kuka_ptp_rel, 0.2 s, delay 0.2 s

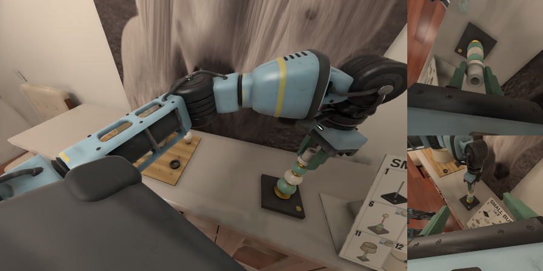R joints 99 59 -18 107 -63 95 -26, 406 -276 467, 36 75 -56, 93 -22 31, 110. L joints 116 2 -80 71 -87 101 -162, 507 -40 214, 0 0 -100, 79 61 0, 36. Torso joints 458. Base. Head 35 41. Camera 150 49 504, 62 44 -65, 58 -82 0

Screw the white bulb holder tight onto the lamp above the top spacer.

L: GRIP(30.3)
